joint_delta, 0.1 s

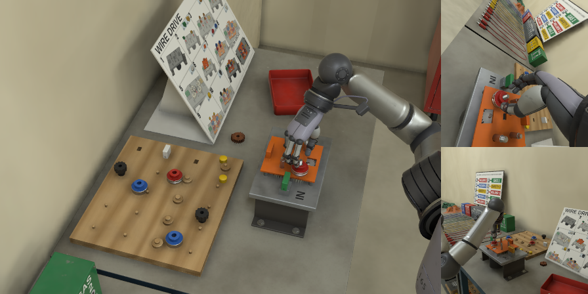R joints 136 131 80 125 -75 -98 -32, 260 -376 147, 0 3 -100, 81 59 2, 31, tips 13 18 104, 20 61 105, 6 61 106, -8 34 55. Torso joints 694. Base. Camera 553 514 1075, -9 -71 -70, -99 12 1

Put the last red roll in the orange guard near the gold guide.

R519435497457510496525506t500497500i500503500m500503500r500500500 B500500500
